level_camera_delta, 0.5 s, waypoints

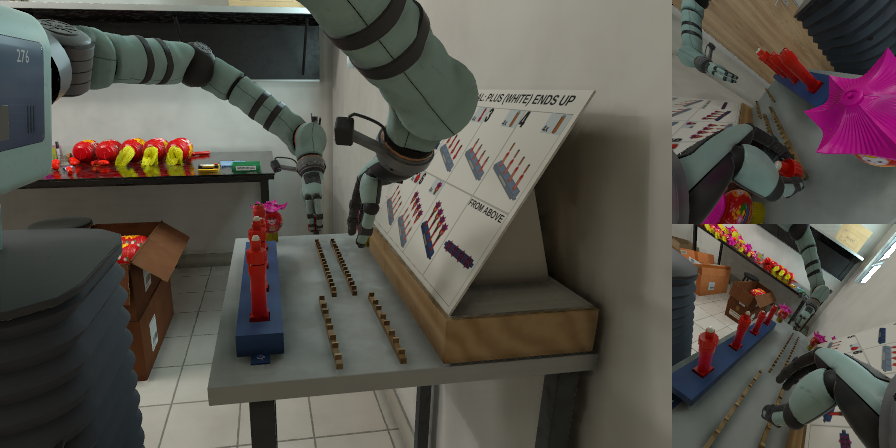R 29 176 570, -24 97 -3, -11 0 99, 30, tips 13 18 105, 18 60 105, 4 61 105. L -49 282 976, 7 100 -5, -18 6 98, 19, tips 13 -23 105, 18 -54 106, 3 -54 105. Base. Camera 1107, 0 28 96, 100 0 0

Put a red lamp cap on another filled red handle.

R499500500500500500499t500499500i500499500m500500500 L462438397489467489485t501489497i499508498m500504499 B500500500
